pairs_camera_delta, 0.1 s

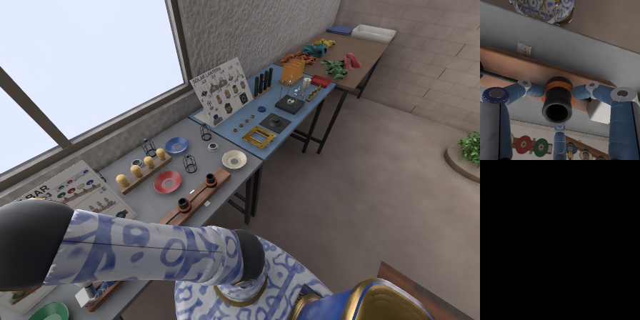R -435 380 635, 2 63 78, -79 48 -37, 46, tips 0 -34 134, 25 14 132, -26 14 133. Base. Camera 1601, 0 -65 -76

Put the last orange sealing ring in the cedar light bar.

position x=+0 y=+0 z=+0 grip=+41 thumb thumb_x=+0 thumb_y=-28 thumb_z=+13 index index_x=+25 index_y=+15 index_z=+15 middle middle_x=-25 middle_y=+15 middle_z=+15 | base forward=+0 left=+0 turn_left=+0.0
